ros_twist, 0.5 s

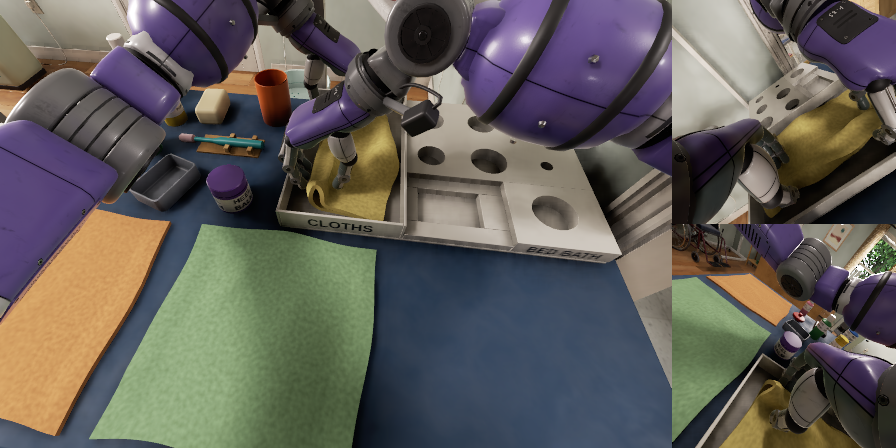R 478 71 43, 0 0 -100, 0 100 0, 34, tips 15 22 124, 21 71 125, 4 71 126, -13 71 122. L 635 72 45, 0 0 -100, 0 100 0, 34, tips 15 -22 125, 21 -71 125, 4 -71 125, -13 -71 122. Base. Head 8 56. Camera 198 10 354, 55 8 -83, 14 -99 0

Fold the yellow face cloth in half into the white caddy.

right_twist: {linear: {x: -0.001, y: 0.021, z: 0.017}, angular: {x: 0.00, y: 0.00, z: 0.00}}
right_gripper: {position: 0.034}
right_thumb: {thumb_x: 0.000, thumb_y: 0.000, thumb_z: 0.000}
right_index: {index_x: 0.000, index_y: 0.000, index_z: 0.000}
right_middle: {middle_x: 0.000, middle_y: 0.000, middle_z: 0.000}
right_ring: {ring_x: 0.000, ring_y: 0.000, ring_z: 0.000}
left_twist: {linear: {x: 0.000, y: 0.021, z: 0.018}, angular: {x: 0.00, y: 0.00, z: 0.00}}
left_gripper: {position: 0.034}
left_thumb: {thumb_x: 0.000, thumb_y: 0.000, thumb_z: 0.000}
left_index: {index_x: 0.000, index_y: 0.000, index_z: 0.000}
left_middle: {middle_x: 0.000, middle_y: 0.000, middle_z: 0.000}
left_ring: {ring_x: 0.000, ring_y: 0.000, ring_z: 0.000}
cmd_vel: {linear: {x: 0.000, y: 0.000}, angular: {z: 0.000}}
head: {pan: 0.00, tilt: 0.00}
